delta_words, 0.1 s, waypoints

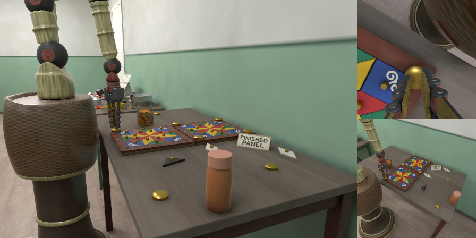R -308 310 1214, 0 100 0, -82 0 58, 15. Base. Camera 371, 0 23 97, 100 0 0

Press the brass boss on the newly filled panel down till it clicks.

R right 0 ccw 1 close 3 B500500500
